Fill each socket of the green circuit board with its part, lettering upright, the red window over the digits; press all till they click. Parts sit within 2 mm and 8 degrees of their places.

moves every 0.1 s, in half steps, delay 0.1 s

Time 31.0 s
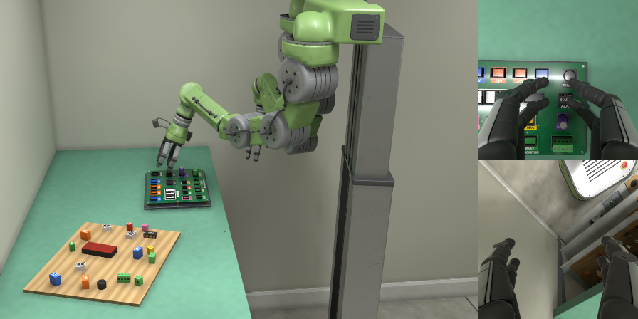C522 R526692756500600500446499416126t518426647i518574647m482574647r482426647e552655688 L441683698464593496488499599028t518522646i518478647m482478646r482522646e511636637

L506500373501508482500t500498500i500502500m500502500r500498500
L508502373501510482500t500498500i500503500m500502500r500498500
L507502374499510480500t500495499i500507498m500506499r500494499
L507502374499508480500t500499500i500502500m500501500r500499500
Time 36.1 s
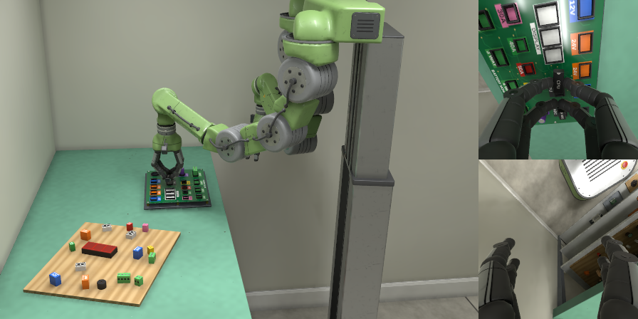C522 R526692756500600500446500416126t518426647i518574647m482574647r482426647e552655688 L446688692500600510400500493010t518513647i518486646m482493644r482508644e502639634

L500518523501484502500r500503501
Lt500497499i500503499m500497501
Lt500498499i500503499r500502501
Lt500499499i500502499m500497500r500503501
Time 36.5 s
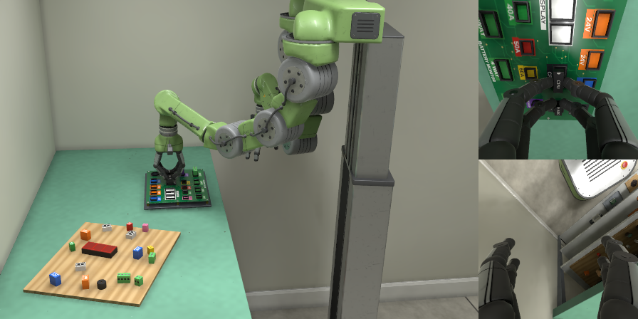C522 R526692756500600500446500416126t518426647i518574647m482574647r482426647e552655688 L446690695499600510401500486011t518514647i518486647m482490645r482510645e502638636

hold
Lt500497499i500504499m500500499r500500499
L500500497t500494498i500509497m500506498r500494498
L499502498t500491497i500513495m500510497r500490497
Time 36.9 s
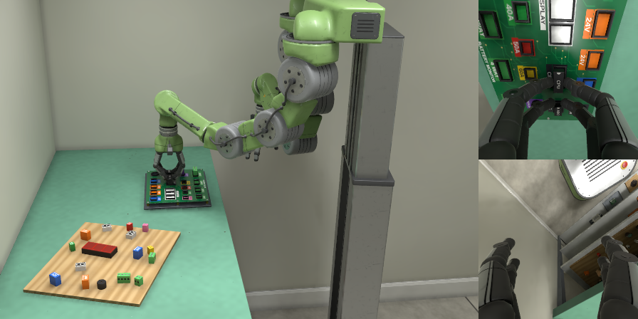C522 R526692756500600500446500416126t518426647i518574647m482574647r482426647e552655688 L446690695499599510401500486011t518514646i518486647m482488645r482512645e502638636

L499502498m500509497r500491497
L500504500t500491497
L502506499t500494498i500509497m500501500r500499500
L502506499t500495498i500507497m500499500r500501500
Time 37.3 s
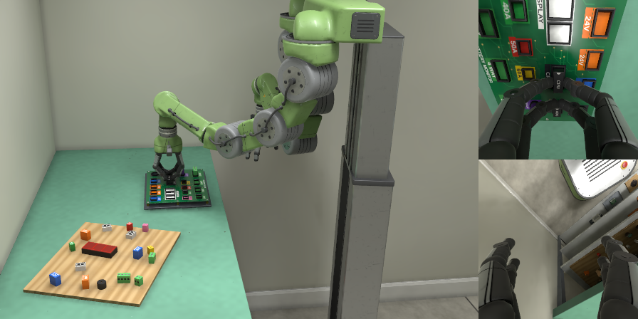C522 R526692756500600500446500416126t518426647i518574647m482574647r482426647e552655688 L445691695499599510401500486010t518513646i518487646m482494643r482506644e502638636

L502506496t500498499i500504499
Lt500499500i500501500m500501500r500499500
Lt500501500i500499500m500500499r500500499
Lt500501500i500499500m500499500r500501500
L502502499t500502500i500498500m500498500r500502500
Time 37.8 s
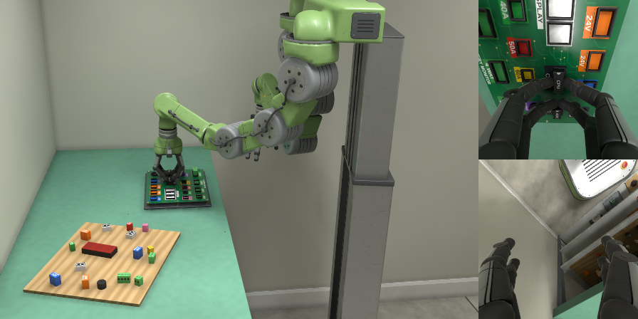C522 R526692756500600500446500416126t518426647i518574647m482574647r482426647e552655688 L445692695499599510401500486013t518514647i518485647m482493643r482508644e502639636

L502500499t500503499i500497499m500497500r500503500
Lt500503500i500497500m500497500r500503500
Lt500502500i500497500
Li500499500m500496501r500504501
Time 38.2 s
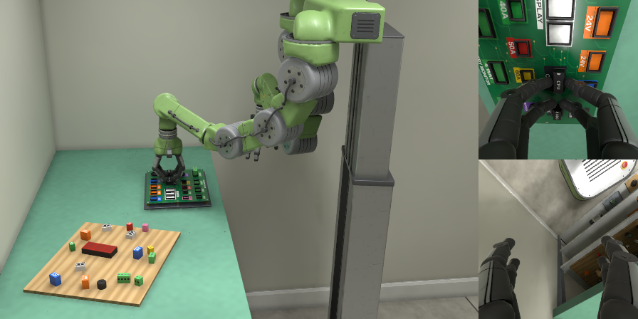C522 R526692756500600500446500416126t518426647i518574647m482574647r482426647e552655688 L445693695499599510401500486018t518517646i518483646m482490644r482510644e502639636

hold
L498486491t500505500i500495500m500491502r500509502
L494466479t500507500i500494500m500490502r500510502
L481460451494498499500m500491502r500509501
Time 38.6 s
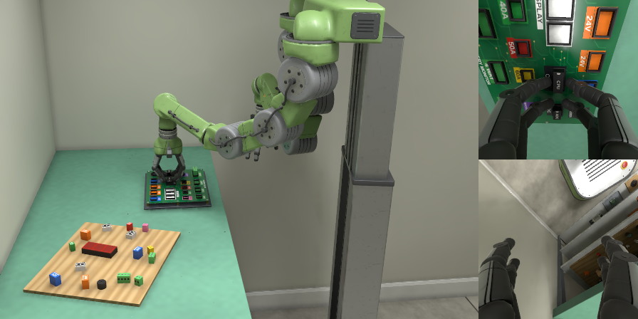C522 R526692756500600500446500416126t518426647i518574647m482574647r482426647e552655688 L445692695499599510401500486022t518519647i518481646m482485645r482515645e502639636

L467472414489494499500
L456488384485492497500
L449496372485492497500m500498500
L447498370485492497500
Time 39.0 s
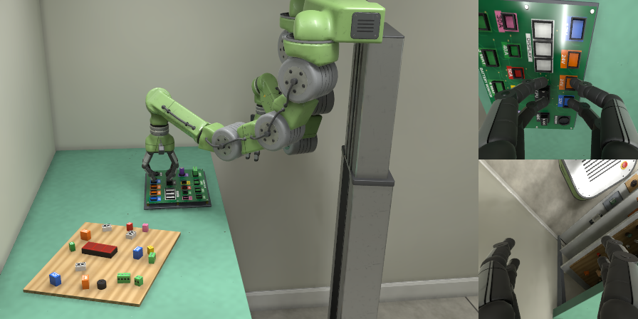C522 R526692756500600500446500416126t518426647i518574647m482574647r482426647e552655688 L439686679499600504401500483032t518525647i518476646m482477647r482523646e500638630

L449500369482492497500
L449498369482492497500
L449498369482492497500
L451496368483492495500
